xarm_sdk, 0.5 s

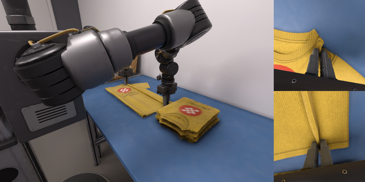R 571 -160 15, 0 0 -100, 100 -5 0, 7. L 601 272 14, 1 0 -100, 100 -6 1, 6. Base. Camera 32 -565 382, 58 71 -40, 77 -64 -2
right.set_servo_cartesian([571.1, -160.5, 14.6, 179.8, -0.1, 86.9])
right.set_gripper_position(52)
left.set_servo_cartesian([601.1, 272.4, 14.3, 179.7, 0.1, 86.6])
left.set_gripper_position(47)
base.move(0.0, 0.0, 0.0)

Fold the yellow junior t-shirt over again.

right.set_servo_cartesian([565.6, -160.5, 11.4, 180.0, 0.0, 86.9])
left.set_servo_cartesian([595.5, 273.9, 10.1, 179.7, 0.2, 86.6])
left.set_gripper_position(45)
